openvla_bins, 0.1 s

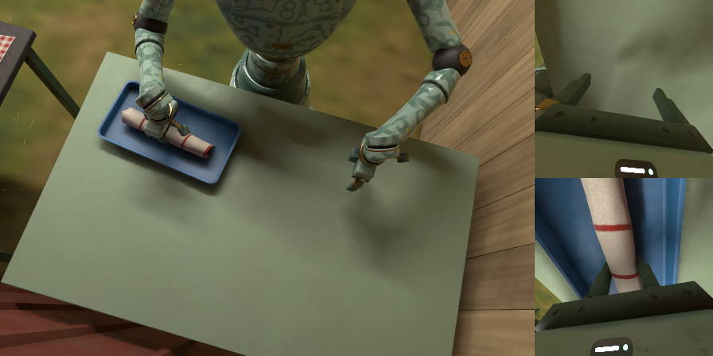R -292 -134 1279, -5 29 96, -39 88 -28, 43. L 254 -26 1244, -11 26 96, -30 91 -28, 110. Base. Camera 1250, 6 -29 -95

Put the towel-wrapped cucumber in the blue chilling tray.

130 124 134 128 128 128 85 128 128 128 128 128 128 255 128 128 128
